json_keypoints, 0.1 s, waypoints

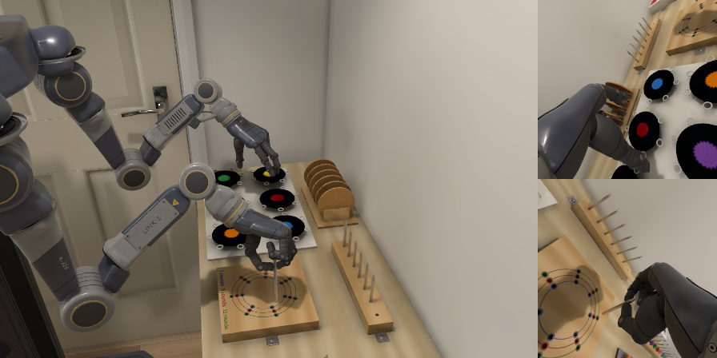R 504 -182 111, 10 -42 -90, 99 4 10, 0, tips 17 36 106, 19 53 108, 6 44 66, -10 41 60, -22 41 54. L 514 209 130, 19 -1 -98, -69 71 -14, 96, tips 15 12 123, 23 -106 124, 6 -106 125, -10 -40 66, -21 -39 60. Base. Camera 402 -830 704, 12 86 -50, 99 -15 -3
{"right": {"points": [491.4, -132.0, 219.3, 494.0, -182.8, 110.2, 513.9, -182.0, 112.1], "thumb": [17.5, 36.0, 106.2], "index": [19.1, 53.1, 108.1], "middle": [6.3, 43.7, 66.2], "ring": [-10.3, 41.1, 59.5], "little": [-21.7, 40.6, 54.1]}, "left": {"points": [491.2, 210.5, 248.1, 473.7, 249.8, 122.0, 554.3, 168.0, 138.7], "thumb": [15.1, 12.3, 123.0], "index": [23.2, -105.6, 124.3], "middle": [5.9, -106.2, 125.3], "ring": [-10.0, -39.6, 66.4], "little": [-20.9, -38.6, 59.9]}, "base": [0.0, 0.0, 0.000]}

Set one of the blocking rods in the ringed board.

{"right": {"points": [486.8, -127.2, 218.2, 488.4, -179.5, 109.7, 509.0, -178.6, 111.6], "thumb": [17.9, 37.2, 105.0], "index": [19.8, 51.1, 106.7], "middle": [6.3, 43.7, 66.6], "ring": [-9.6, 40.4, 60.1], "little": [-21.0, 40.3, 54.4]}, "left": {"points": [491.9, 211.2, 247.2, 474.4, 249.7, 120.7, 555.0, 168.0, 138.0], "thumb": [15.0, 12.0, 123.1], "index": [23.1, -105.7, 124.2], "ring": [-10.1, -39.3, 66.7], "little": [-20.5, -38.6, 60.0]}, "base": [0.0, 0.4, 0.000]}
